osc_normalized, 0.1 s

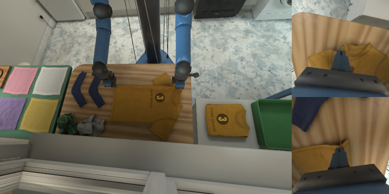R 471 -225 211, 0 0 -100, -100 1 0, 4. L 475 217 211, 0 0 -100, 100 -1 0, 4. Base. Camera 821 124 1028, -31 -13 -94, -6 99 -12

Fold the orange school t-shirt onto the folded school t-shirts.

[0.001, 0.000, 0.048, 0.007, -0.018, 0.000, 1.00, 0.002, -0.001, 0.056, 0.004, -0.027, 0.000, 1.00, 0.000, 0.000, 0.000]
